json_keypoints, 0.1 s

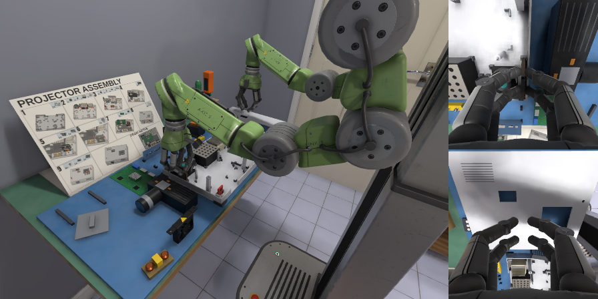R 471 -258 129, 1 0 -100, -100 -4 -1, 14, tips 18 -15 146, 18 15 146, -18 16 146, -18 -15 146. L 466 204 61, 0 -2 -100, 1 100 -2, 3, tips 18 9 146, 18 -10 147, -18 -9 146, -18 9 146. Base. Camera 50 623 506, 43 -73 -53, -84 -55 6
{"right": {"points": [470.5, -258.2, 249.0, 488.3, -257.0, 129.1, 454.1, -258.5, 128.9], "thumb": [18.5, -15.2, 146.4], "index": [18.4, 15.0, 146.4], "middle": [-18.4, 15.8, 146.2], "ring": [-18.4, -15.5, 146.3]}, "left": {"points": [465.7, 206.2, 181.4, 466.2, 215.7, 61.2, 466.0, 193.1, 61.6], "thumb": [18.2, 8.7, 146.3], "index": [18.4, -9.9, 146.5], "middle": [-18.4, -9.5, 146.4], "ring": [-18.4, 9.5, 146.1]}, "base": [0.0, 0.0, 0.000]}

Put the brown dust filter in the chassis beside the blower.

{"right": {"points": [470.7, -258.0, 249.0, 488.5, -256.8, 129.1, 454.3, -258.3, 128.9], "index": [18.4, 15.1, 146.4], "middle": [-18.4, 15.9, 146.9], "ring": [-18.4, -15.6, 146.1]}, "left": {"points": [465.6, 206.3, 180.1, 466.2, 216.9, 59.9, 465.9, 192.0, 60.3], "thumb": [18.2, 10.7, 146.3], "index": [18.4, -10.9, 146.5], "middle": [-18.4, -10.5, 146.4], "ring": [-18.4, 11.5, 146.1]}, "base": [0.1, 0.1, 0.001]}
